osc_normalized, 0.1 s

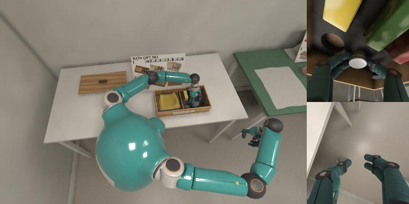R 529 -412 176, 1 1 -100, 0 -100 -1, 30, tips 0 -24 145, 12 23 147, -12 23 147. L 565 -12 49, -6 -38 -92, 100 -9 -3, 33, tips 0 27 145, 12 -24 146, -12 -24 146. Base. Camera -65 -248 1101, 32 39 -86, 75 -66 -2

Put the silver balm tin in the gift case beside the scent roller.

[0.000, 0.000, 0.000, 0.000, 0.000, 0.000, 0.53, 0.000, 0.000, 0.000, 0.000, 0.000, 0.000, 0.000, 0.000, 0.000, 0.000, 0.000, 0.000, 0.000, 0.000, 0.000, 0.42, 0.000, 0.010, 0.001, 0.000, -0.014, 0.000, 0.000, -0.008, 0.001, 0.000, 0.000, 0.000]
